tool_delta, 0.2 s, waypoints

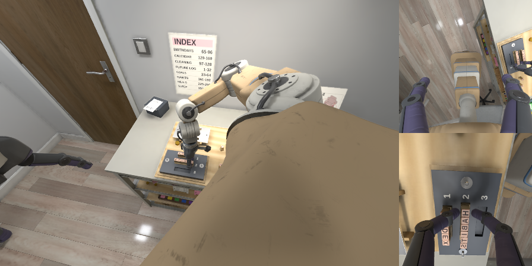R -39 633 347, -1 100 -2, -17 -2 -99, 20, tips 0 -19 146, 0 18 147. L -288 289 87, 0 100 0, 50 0 87, 126, tips 0 75 146, 0 -74 147. Base. Head -60 50. Camera 698, 0 77 64, 100 0 0

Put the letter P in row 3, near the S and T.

R501499490500500500499t500500500i500500500 L500500500500500500500 B500500500 E501500
